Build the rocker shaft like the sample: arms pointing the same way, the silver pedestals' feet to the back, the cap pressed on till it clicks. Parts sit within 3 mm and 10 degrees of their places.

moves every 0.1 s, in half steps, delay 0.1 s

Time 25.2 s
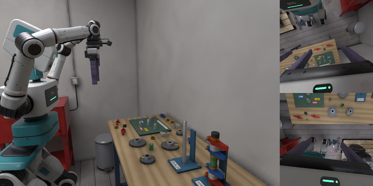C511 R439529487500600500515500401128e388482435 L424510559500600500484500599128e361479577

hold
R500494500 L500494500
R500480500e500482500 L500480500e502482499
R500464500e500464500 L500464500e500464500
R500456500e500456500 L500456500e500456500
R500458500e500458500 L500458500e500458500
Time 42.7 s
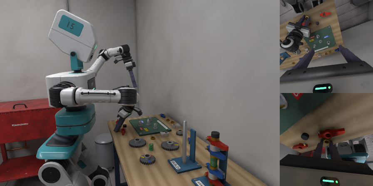C511 R455619534453586518464500407027e484542449 L488548568524597501492500600110e424491625

R500482500
R505462496
R524440475500504500500
R546426452500510500500
R562424433500518500500e488452419
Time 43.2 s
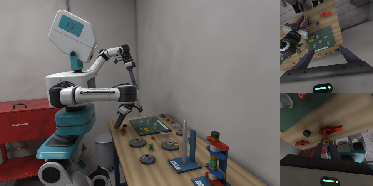C511 R459609530454587519462500408027e484535441 L488548568524597501492500600110e424491625

R569426427498526501500
R571428426498536501500
R575430425498542501500
R577432423498542501500
R577432423500542500500
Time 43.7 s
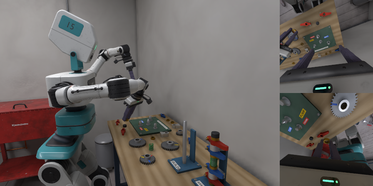C511 R478589509462587533435500424027e475526416 L488548568524597501492501600110e424491625

R575432425500544500500
R577434423498544501500e457470445
R578436422498544501500
R581440419499544498500
R583446415499542498500
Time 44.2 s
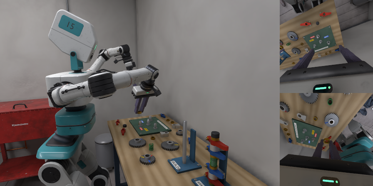C511 R500570488478586546409500458027e464520400 L488548568524597501492500600110e424491625

R585452414499542498500
R588460412500544500500
R590470407500544500500
R591480406497544500500e492490496
R591488406497540500500e502490506
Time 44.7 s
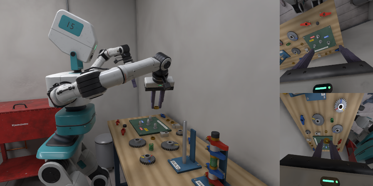C511 R523559463498586551400499498027e459518396 L488548568524597501492500600110e424491625

R591494406499534498500e511496514
R588500406499526498500
R577508418499514498500
R560516437499506498500
R534522466
